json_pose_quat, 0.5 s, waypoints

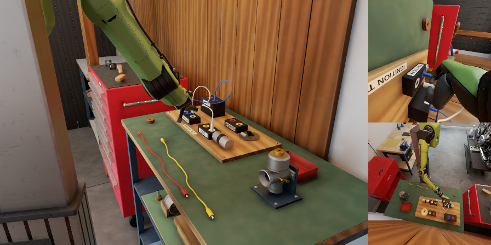R 522 -505 80, 48 -73 -50, 84 55 0, 0, tips 18 37 106, 18 59 108, 6 45 63, -10 43 56. Base. Camera -698 -320 518, 92 -10 -38, -12 -99 -3
{"arm": {"position": [0.522, -0.505, 0.080], "rotation": [0.442, 0.412, 0.761, -0.239], "gripper": 0.000, "thumb": [0.018, 0.037, 0.106], "index": [0.018, 0.059, 0.108], "middle": [0.006, 0.045, 0.063], "ring": [-0.010, 0.043, 0.056]}, "base": [0.000, 0.000, 0.000]}

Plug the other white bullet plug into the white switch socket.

{"arm": {"position": [0.522, -0.505, 0.070], "rotation": [0.426, 0.427, 0.761, -0.239], "thumb": [0.019, 0.042, 0.104], "index": [0.019, 0.054, 0.106], "middle": [0.006, 0.044, 0.062], "ring": [-0.010, 0.042, 0.056]}}
